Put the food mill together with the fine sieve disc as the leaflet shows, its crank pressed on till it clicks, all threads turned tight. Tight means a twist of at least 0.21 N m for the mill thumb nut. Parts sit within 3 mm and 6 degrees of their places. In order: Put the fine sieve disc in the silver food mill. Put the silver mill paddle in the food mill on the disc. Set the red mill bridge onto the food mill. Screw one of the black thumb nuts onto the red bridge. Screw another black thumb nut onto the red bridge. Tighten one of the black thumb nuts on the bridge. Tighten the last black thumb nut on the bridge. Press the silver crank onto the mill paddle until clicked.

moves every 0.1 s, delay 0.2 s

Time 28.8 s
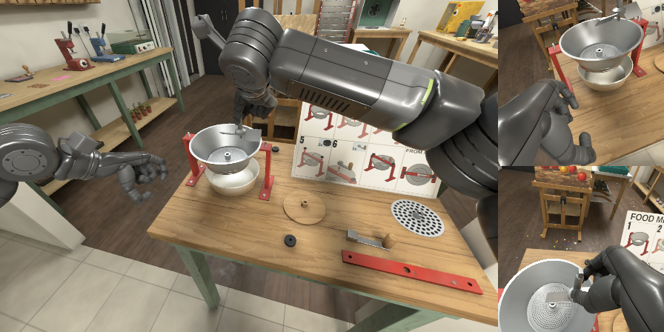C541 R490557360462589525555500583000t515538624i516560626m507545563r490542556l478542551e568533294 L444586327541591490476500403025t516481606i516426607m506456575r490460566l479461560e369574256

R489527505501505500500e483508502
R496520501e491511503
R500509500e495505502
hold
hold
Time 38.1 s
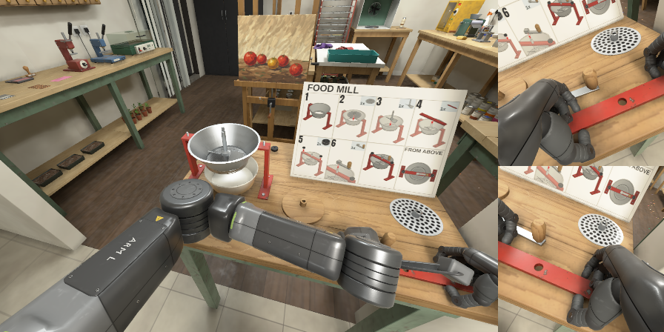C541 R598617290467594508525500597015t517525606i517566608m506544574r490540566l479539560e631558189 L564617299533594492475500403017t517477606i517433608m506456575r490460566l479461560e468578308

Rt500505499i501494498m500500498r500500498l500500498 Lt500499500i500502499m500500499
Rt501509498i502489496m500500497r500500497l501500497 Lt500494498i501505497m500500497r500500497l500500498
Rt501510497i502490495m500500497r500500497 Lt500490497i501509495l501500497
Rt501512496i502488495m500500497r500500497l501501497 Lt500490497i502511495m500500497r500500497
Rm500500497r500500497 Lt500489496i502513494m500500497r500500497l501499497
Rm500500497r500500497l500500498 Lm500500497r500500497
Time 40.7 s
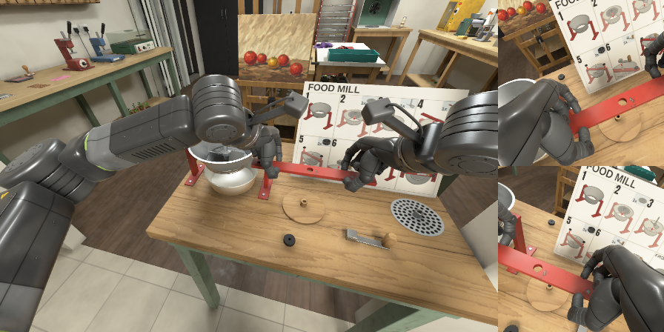C541 R546574327467594508525500597013t518527607i518565608m507545563r490543556l478542551e625544256 L512574335533594491475500403013t517473607i518435608m506455563r490457556l478458551e416555308

R460480527e463484536 L459480527500499500500
R460481527e460483533 L459480528
R459483528 L459483528
R459483529 L459482529
R459486528 L459487528
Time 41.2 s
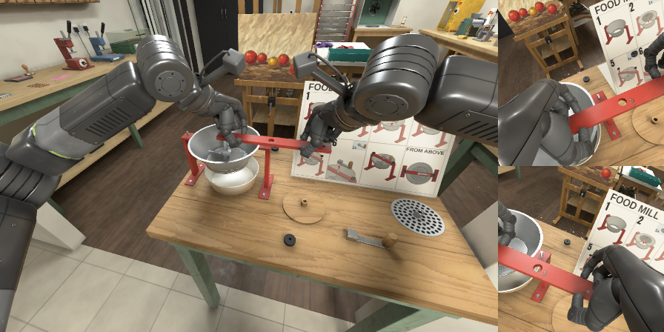C541 R525565341467594508525500597013t518527607i518565608m507545563r490543556l478542551e607535275 L491565349533594491476500403013t517473607i517435608m506455563r490457556l478458551e404553302

R459488529 L458488528
R461493528e455495520 L460494527
R463500526e457498517 L462500526
R471508520e467504513 L470508520
R482515513e478508510 L481514513
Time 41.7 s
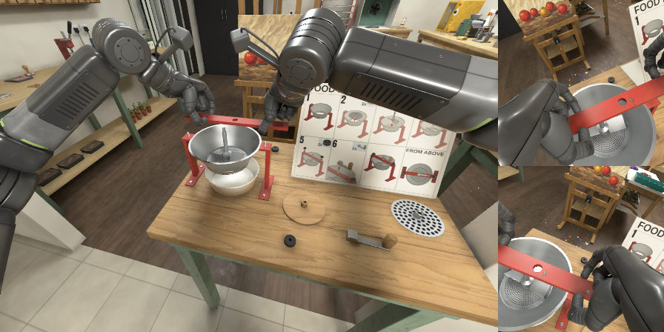C541 R504560356467594508525500597013t518527607i518565609m507545563r490543556l478542551e584531288 L470560364533594491476500403013t517473607i517435608m506455563r490457556l478458551e398553298

R494513506 L493512505
R500507501 L499506500
L501501498
hold
hold
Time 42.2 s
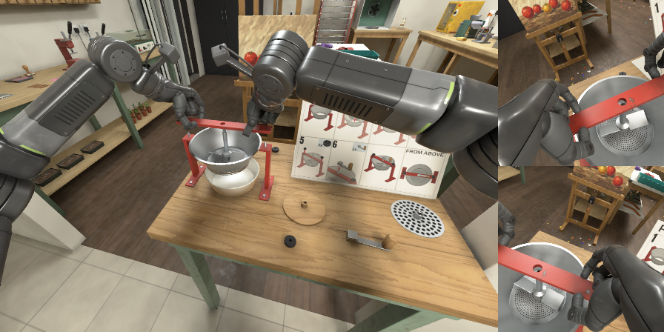C541 R497566361467594509525500597013t517527607i518565609m507545563r490543556l478542551e575533292 L463566369533594492476500403013t517473607i517435608m506455563r490457556l478458551e395556296

hold
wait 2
L502498498
hold
R501498499
hold
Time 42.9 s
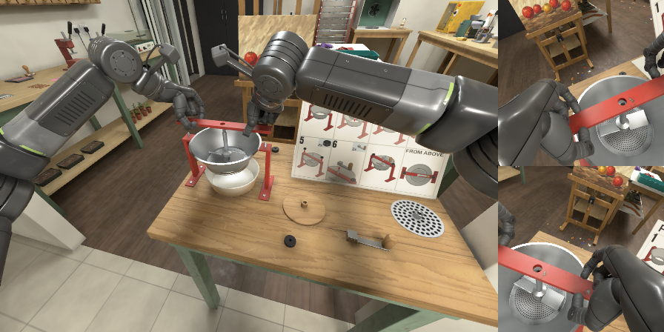C541 R497566361467594509525500597013t517527607i518565609m507545563r490543556l478542551e575533292 L463566369533594492476500403013t517473607i517435608m506455563r490457556l478458551e395556296

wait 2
R501501497 L502500498500501500500
R501503496500501500500 L502503498500502500500
R501504497 L502504498
R500504498500501500500 L502504499
R500504499 L502504499
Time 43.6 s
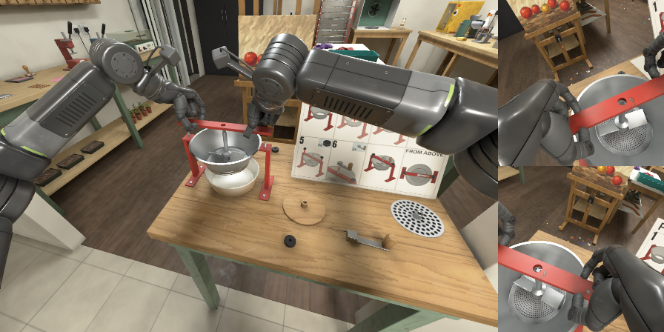C541 R498567361467594509525500597013t517527607i518565609m507545563r490543556l478542551e575534292 L463567369533594491475500403013t517473607i517435608m506455563r490457556l478458551e395556296

R500504499 L502504499
R501504499 L502504498
R501504498 L502504498
R500504498 L501504498
R500504499 L501504499
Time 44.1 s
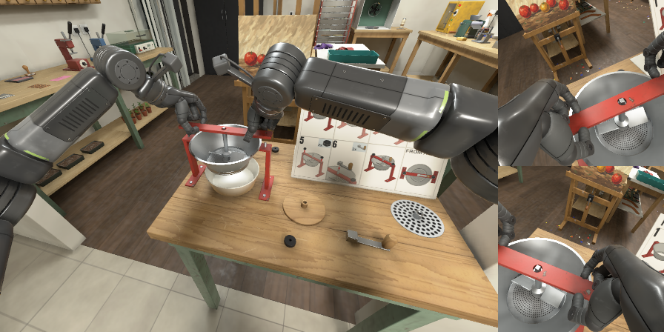C541 R498570361467594509526500597013t517527607i518565609m507545563r490543556l478542551e576535292 L464570369533594491474500403013t517473607i517435608m506455563r490457556l478458551e394558296

R500505499 L501504499
R501505499 L502504499
R501504499 L502504499
R501504499 L502504499
R500504499 L501504498
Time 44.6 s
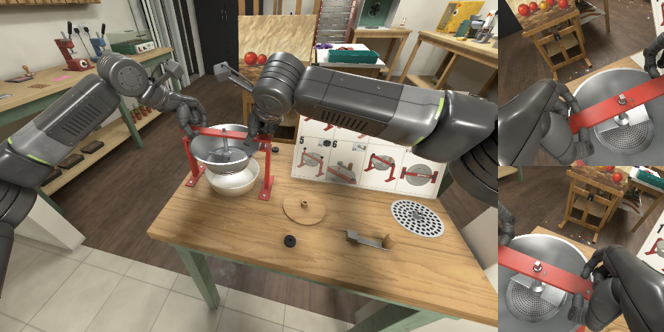C541 R498573361467594509526500597013t517527607i518565609m507545563r490543556l478542551e576537292 L464572369533594491474500403013t517473607i517435608m506455563r490457556l478458551e394559295

R500504499 L501504498
R500504499 L501504498
R500504499 L502504499
R500504499 L502504499
R500504499 L502504498
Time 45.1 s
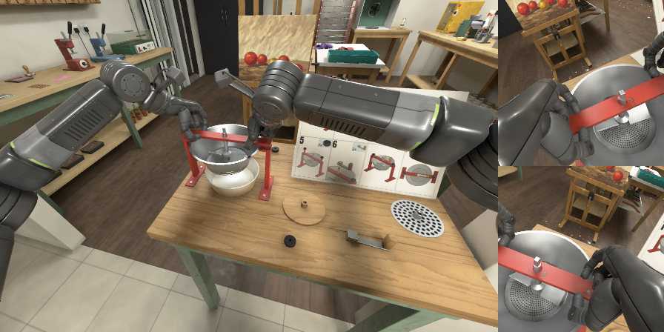C541 R498575361467594509526500597013t517527607i518565609m507545563r490543556l478542551e576538293 L464575369533594491474500403013t517473607i517435608m506455563r490457556l478458551e393560295

R500504498 L501504498
R500504498 L501504498
Rt502511495
R501499499 L501498499
hold
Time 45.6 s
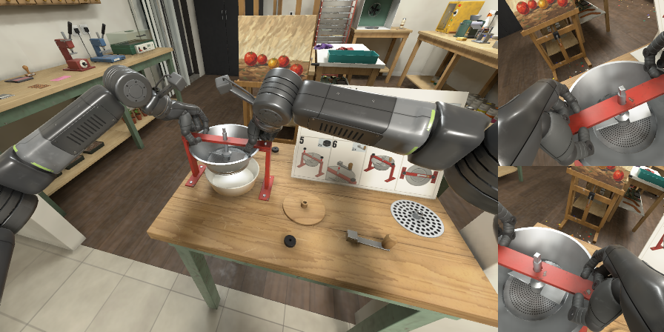C541 R498577361467594509526500597013t517527607i518565608m507545563r490543556l478542551e577540293 L464578369533594491474500403013t517473607i517435608m506455563r490457556l478458551e393562295

hold
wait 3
R500498499
R499499499t502508497i501490496 Lt500492496i502510496
Rt500503499i500497499 L500499499t500497499i501503499
Rt500499500i500501500 Lt500501500i500499500
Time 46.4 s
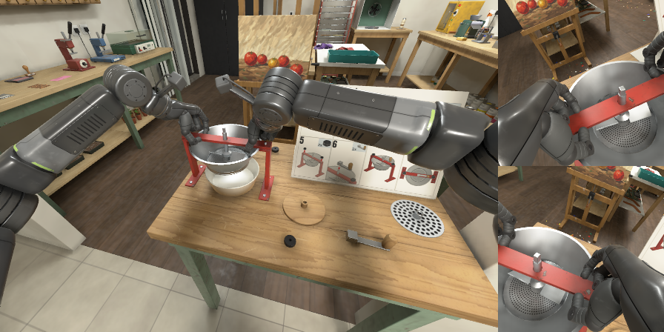C541 R498577361467594509526500597013t517527607i518565609m507545563r490543556l478542551e577540293 L464577369533594491474500403013t517473607i517435608m506455563r490457556l478458551e393562295

Rt500498500 Lt500502500
Rt500497500i500502500 Lt500503500i500498500
Rt500497500i500502500 Lt500503500i500498500
Rt499495500i499507499m500499502r500499501l500499501 Lt499505500i499493499m500500502r500501501l500501501
Rt499497500i499505499m500499505r500500503l500500503 Lt499503500i499495499m500501506r500501502l500502504
Rm500500506r500499504l500499504 Lm500502507r500502506l500501503
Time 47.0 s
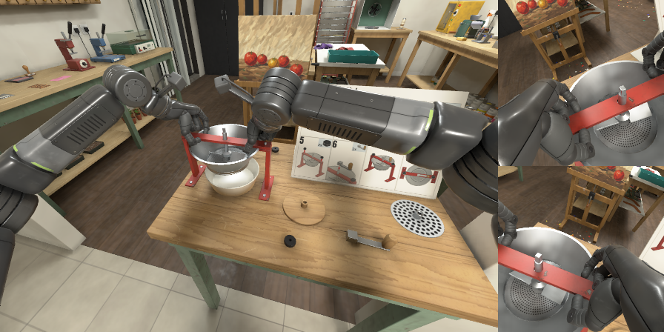C541 R497578361467594509526500597018t517524607i518568609m507545563r490543556l478542551e576540293 L463578369533594491474500403017t517476607i517432609m506455563r490457556l478458551e393562295

Rm500500506r500497504l501497504 Lm500501507r500501504l501501505
R501496499m500500506r500498505l501498505 L501496498m500500505r500501507
R502486499m500499505r500500504 L502486498m500499504r500501505l501501504
R502476498r500501503 L502476498t501500500r500501503l500500502
R502472498r500500502l500500502 L502471499r500500501l500500502
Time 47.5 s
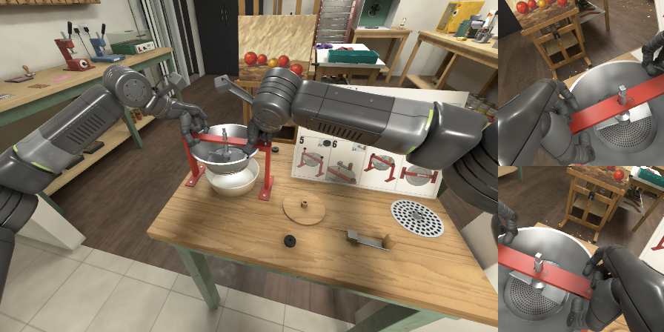C541 R497577361467594509526500597023t516521607i517573608m507544571r490540562l478539556e576540293 L463577369533594491474500403022t516479607i516427608m506457572r490459562l479461557e393562295

R501475498 L501474499r500500501
R500484499r500499501 L501484499
Rr500500501
Rr500500501
hold
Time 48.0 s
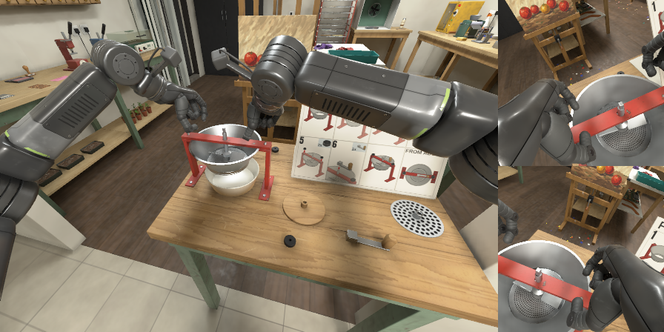C541 R497567361467594509526500597022t516521607i517573608m507543574r490540565l478539560e575535292 L464567369533594491474500403023t517479607i516427608m506456574r490460566l479461560e395557297

L501498498
hold
hold
R503498498
R504499498 L501498499
R503499498
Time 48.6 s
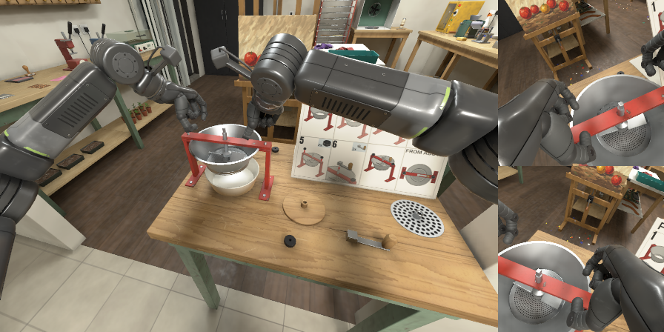C541 R497566361467594509526500597022t516521607i517573608m507543574r490540566l478539560e575535292 L464566369533594491474500403023t517479607i516427608m506456574r490460566l479461560e395557297

hold
hold
hold
R501498498 L501499498 B501499501
R502498496500501500500 L503499497500501500500 B502498503
R504498495 L504499497 B504496506
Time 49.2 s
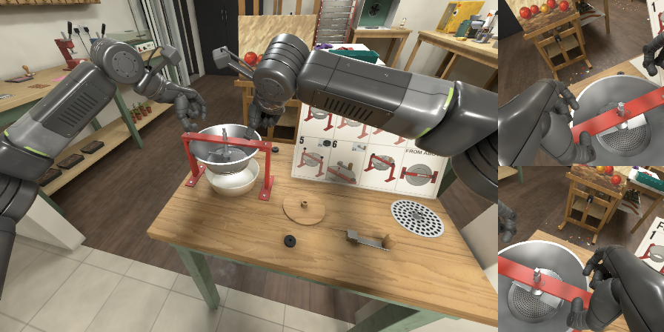C541 R498567361467594509526500597022t516521607i517573608m507543574r490540566l478539560e576535292 L464566369533594491474500403023t517479607i516427608m506456574r490460566l479461560e396557297

R505499495500502500500 L505499497500502500500 B505495508
R505499493500502500500 L506498496500502500500 B507494511
R505499492500503500500 L507498495500503500500 B508493513
R506499491500503500500 L507498494500503500500 B509491514
R507499490500503500500e505495497 L508499494500503500500 B510490515
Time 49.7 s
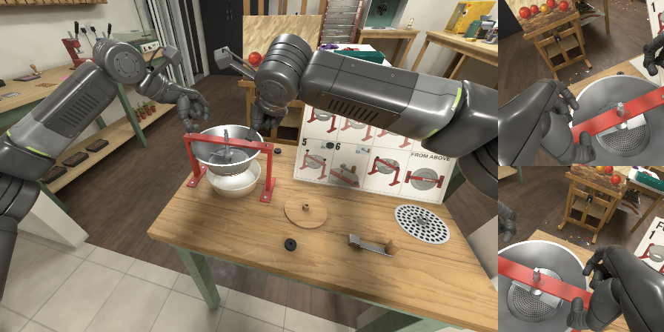C541 R500566358467594510529500596022t516521607i517573608m507543574r490540566l478539560e577535291 L466566368533594490472500404023t517479607i516427608m506456574r490460566l479461560e396557297

R508499489500503500500 L509499493500504500500 B511490517
R507499488500504500500 L509499493500504500500 B511489518
R506500488500504500500 L508499493500504500500 B511489518
R507498487500504500500 L509498492500504500500 B512488519
R507498487500504500500 L509498492501504500500 B512488519
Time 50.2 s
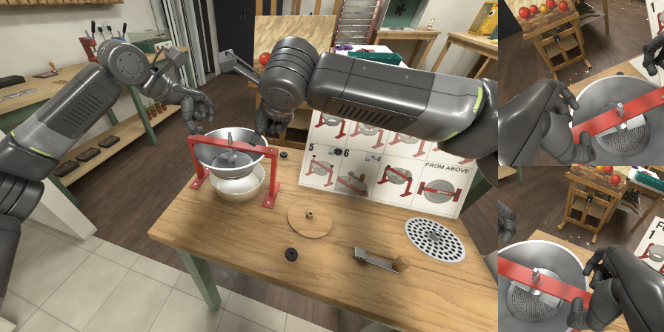C541 R503567354468594512535500594022t516521607i517573608m507543574r490540566l478539560e580533289 L469567365532594488466500406023t517479607i516427608m506456574r490460566l479461560e397558298

R507499488500504500500 L509499493500504500500 B512488519
R507499488500504500500 L508499493500504500500 B512489518
R506499488500503500500 L507498493500503500500 B511490518
R504499489500503500500 L507499493500503500500 B510490516
R504499489500503500500 L507499493500503500500 B510491515
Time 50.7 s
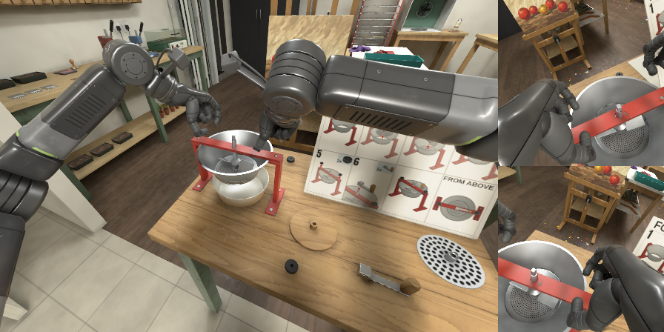C541 R506566348469594514541500591022t516521607i517573608m507543574r490540566l478539560e583532288 L473566362531594486459500409023t517479607i516427608m506456574r490460566l479461560e397558298

R505498491500503500500 L506499493500503500500 B509492513
R505499492500502500500 L505499495500503500500 B507493512
R503499493500502500500 L504499495 B506494509
R502498493 L504498495500501500500 B505496507
R501498496500501500500 L503498497500501500500 B503497505
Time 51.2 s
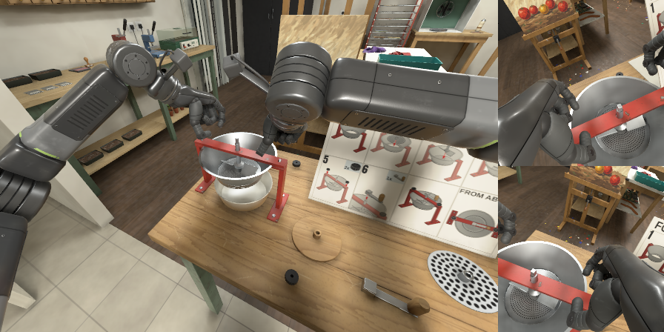C541 R508567344470594516545500589022t516521607i517573608m507543574r490540566l478539560e585531287 L476567359531594484455500411023t517479607i516427608m506456574r490460566l479461560e398558299

R501499498
hold
R501499498
hold
hold
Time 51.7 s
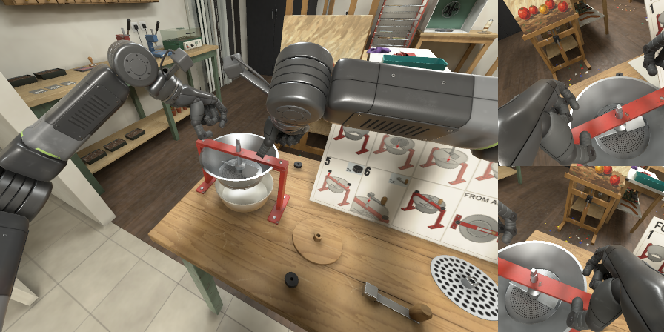C541 R508566343470594516547500588022t516521607i517573608m507543574r490540566l478539560e586531287 L477566359531594484454500411023t517479607i516427608m506456574r490460566l479461560e399558299

hold
hold
R502498499 L501497497
R510497503501498501500t500498500i499502500 L502492489500498501500i500499500
R520495509501496502500 L505487479501496503500
R531494514501494503500i500501500 L513488466501494504500
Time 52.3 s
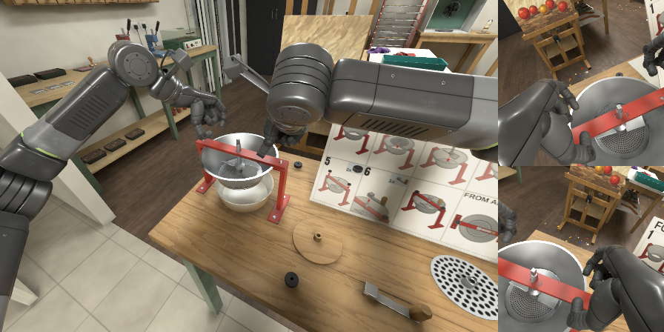C541 R508566343470594516547500589022t516521607i517573608m507543574r490540566l478539560e586531287 L477566359531594484454500411023t517479607i516427608m506456574r490460566l479461560e399558299

R537494516501493504500 L521495457501493505500
R538497517502493504500 L526503452501492506500
R534501517502493504500 L528509451501492506500
R525507512501494503500e520512489 L529514451501491506500
R516510507501496502500 L529517453501491506500
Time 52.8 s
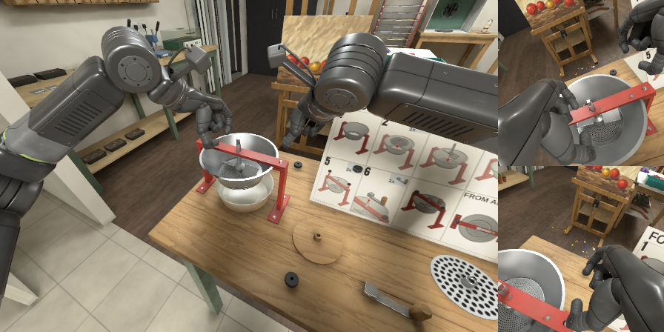C541 R522565350464592515538500593025t516519607i517574608m507543574r490540566l478539560e599536282 L483564343525596488463498407023t517479607i516426608m506456574r490460566l479461560e398555299

R507508502501498501500 L529519454501491505500
R502503500 L529521455501491505500e535491517
L529523455501492506500e542487517
L529525456501492506500e547476514
L529527458501491506500e551466510
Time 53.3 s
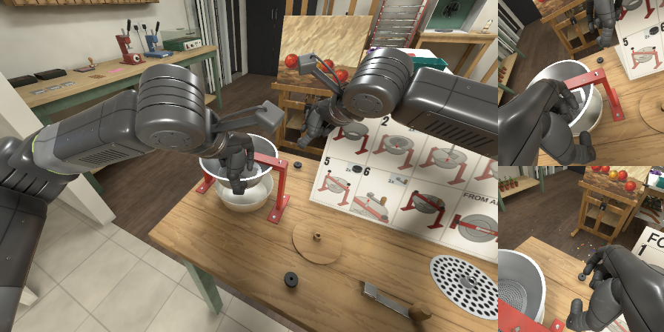C541 R529568355460591513531500595025t516519607i517574608m507543574r490540566l478539560e605541279 L498573319517598494479498402023t517479607i516426608m506456574r490460566l479461560e410551305

L527531460501491506500e555461505
L526533462501491505500e560463500
L524536465501491505500e563472497
L519537471501491505500e561486495
L515536478500492504500e551501496
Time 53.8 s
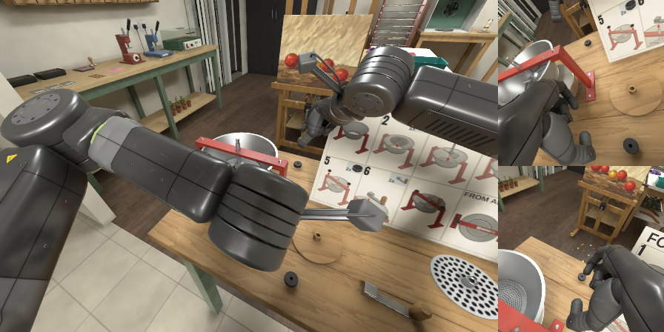C541 R529568354460591513531500595025t516519607i517574608m507543574r490540566l478539560e604540279 L512588299507600498494499400023t517479607i516426608m506456574r490460566l479461560e436535310

L509531486500494503500
L504524492500496502500
L501513496
hold
L499499499500500500500
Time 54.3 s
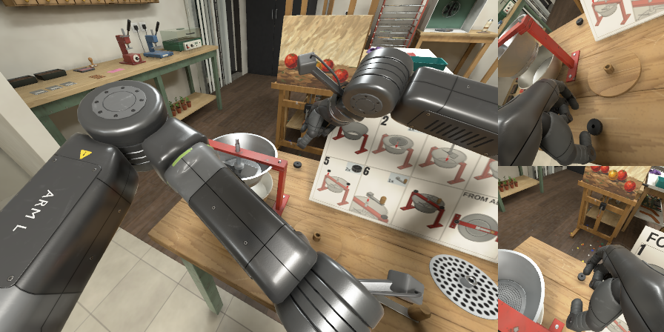C541 R529568355460591513532500595025t516519607i517574608m507543574r490540566l478539560e604541279 L519605290500600500506500400023t517479607i516426608m506456574r490460566l479461560e460535309

hold
L499499500
hold
hold
R498499500 L498500500
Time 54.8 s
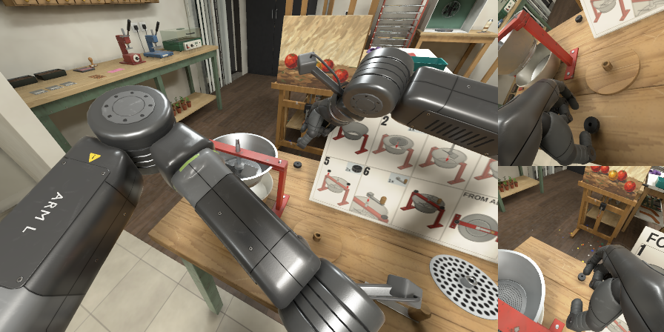C541 R529568355460591513531500595025t516519607i517574608m507543574r490540566l478539560e604541279 L519607289500600500507500400023t517479607i516426608m506456574r490460566l479461560e461536309

R497499500 L498500501
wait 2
L499499499
hold
L499501499
L498507499
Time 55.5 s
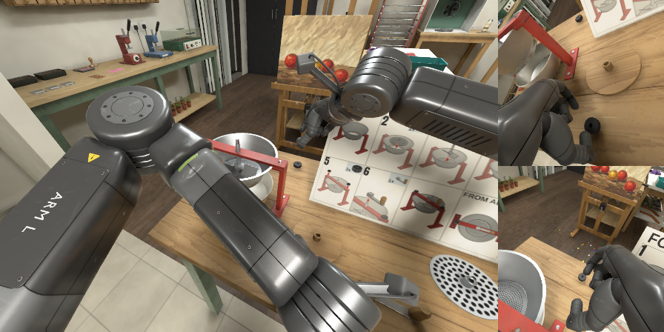C541 R529568355460591513532500595025t516519607i517574608m507543574r490540566l478539560e604541279 L519607290500600500507500400023t517479607i516426608m506456574r490460566l479461560e460536309

L498513498
L497517498
R499499499 L497518498t500496500i500504500
L498516499t500495500i500505500
L499512499i500505500e502514502
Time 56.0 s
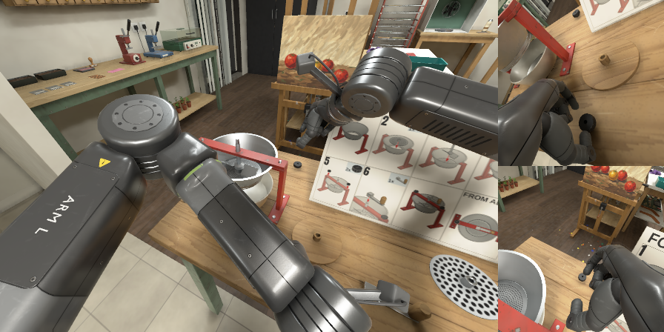C541 R529568355460591513532500595025t516519607i517574608m507543574r490540566l478539560e604541280 L518613290500600500507500400023t517479607i516426608m506456574r490460566l479461560e461539309

L499506499i500505500e501511501
Li500505500
Lt501498500i501505500
Lt501497500i501505500
Lt500499499i500502499r500500499
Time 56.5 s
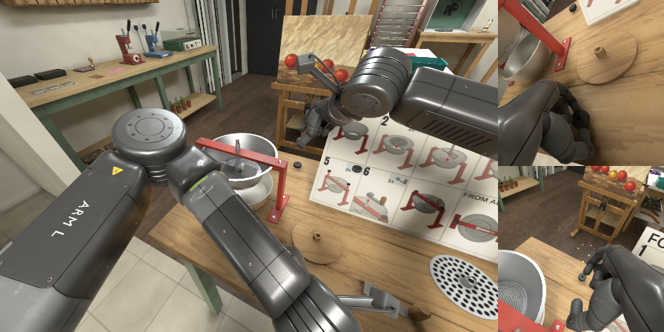C540 R529568355460591513531500595025t516519607i517574608m507543574r490540566l478539560e604541279 L518617289500600500507500400014t517474607i517434608m506456574r490460566l479461560e462544310

Lt500496497i501504497m500500497r500500497l500500498
Lt500493497i501507496l501500497
Lm500500497r500500497
Lt500493498i501509497m500500497r500500497l501499497
Lm500500497r500500497
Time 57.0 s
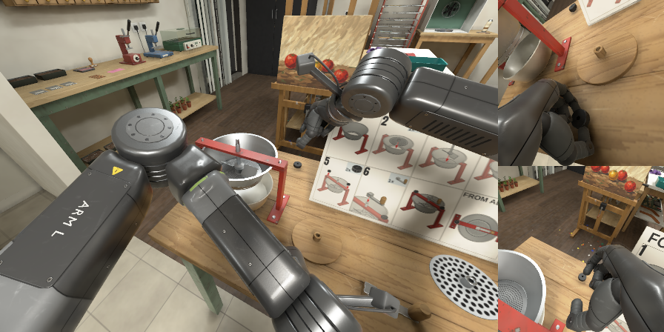C540 R529568355460591513532500595025t516519607i517574608m507543574r490540566l478539560e604541279 L518617289500600500507500400012t517473606i518436607m506456572r490460564l479461558e462544310

Rt500501500i500499500 Lm500500497r500500497l500500498
R495497506498501498500t500502499i500498499 L499491499t501493497m500500497r500500497l500500498
R491495516496503496500t500501500i500499500 L498479500
R487497528494505494500 L496466503m500500497r500499498l500499498
R487504536492507492500 L494458506500501500500e484463493
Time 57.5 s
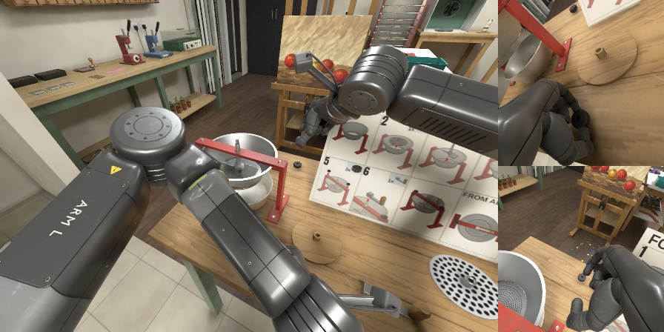C540 R528568357461591512532501595023t516520606i517573607m507543574r490540566l478539560e603540280 L518615289500600500507500400011t517472606i518436608m506456567r490460559l479460554e461543310

R493515538490508491500 L491453511e476456491
R500527535490509490500 L487451516500502500500m500499498r499499499l500499498e465462491
R508537529490510489500 L483455522e457477494
R513543522489510489500 L479459528500502500500e452485494
R517545517489510490500 L476462534r500499499
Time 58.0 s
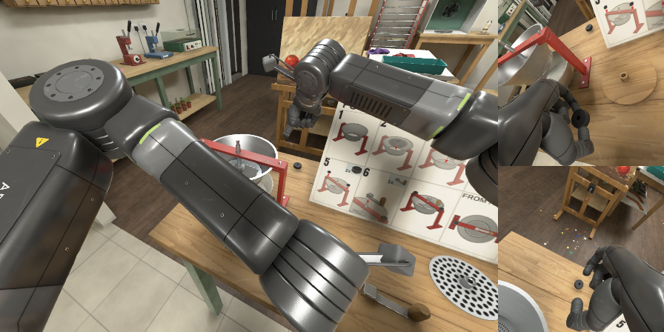C540 R526576374476597501545510589023t516520607i517573608m507543574r490540566l478539560e581538291 L514594295500600500505500400011t517472606i518436608m506455563r490459557l478459551e451527308

R518544511490509490500 L474466536
R518542506491508490500 L473473537500501500500
R517536504492507491500 L472476539500502500500
R514529503493506493500 L471480541
R511522502495505495500 L470482541501501500500e463506489
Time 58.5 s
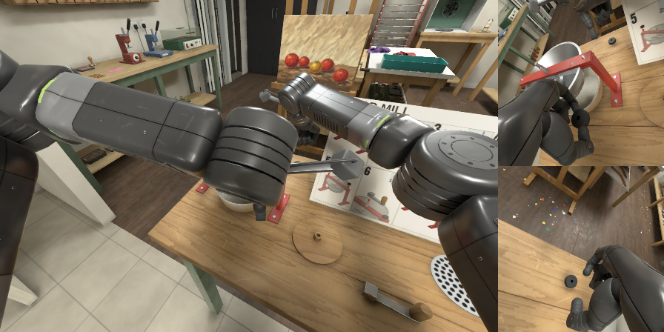C541 R535598380492599485561516578023t516520607i517573608m507543574r490540566l478539560e563547297 L501577312500600500502500400011t517472606i518436608m506455563r490458556l478458551e427522303

R507513500497503496500 L469485542501501500500
L470487542501502500500
L470492543
L470493544501501501500
L470495543500501501500
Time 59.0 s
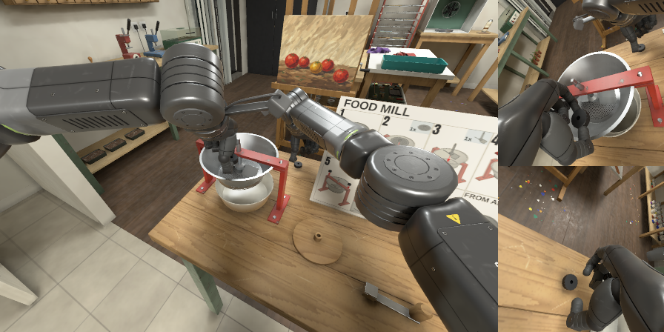C541 R539606381498598479566517573023t516520607i517573608m507543574r490540566l478539560e551554298 L487570332500600500500500400011t517472606i518436608m506455563r490458556l478458551e408527298

L470497543500502500500
L471500540
L474502536501501500500
L480505528
L486508521501501500500
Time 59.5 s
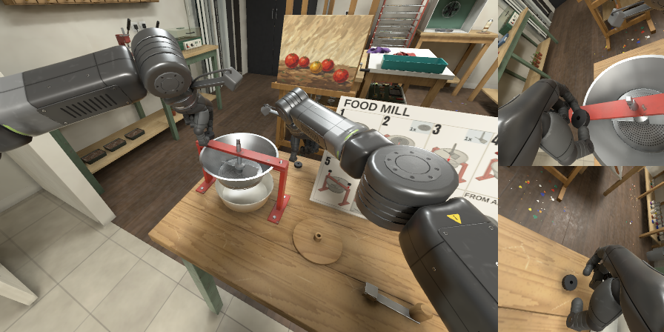C541 R539606381498598479566517573023t516520607i517573608m507543574r490540566l478539560e552554298 L470568356500600499497499400011t517472606i517436608m506455563r490458556l478458551e400533295

L492507511
hold
L501499499
hold
hold
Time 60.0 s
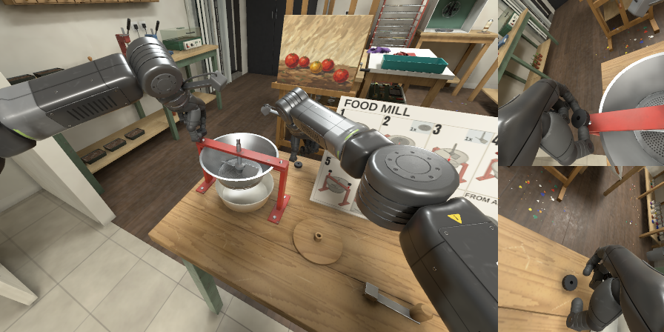C541 R539606381498598479566517573023t516520607i517573608m507543574r490540566l478539560e552553298 L464572364500600500496500400011t517472606i517436608m506455563r490458556l478458551e398537295

hold
hold
R502499497 L502498498
R502499496 L503498497
hold
hold
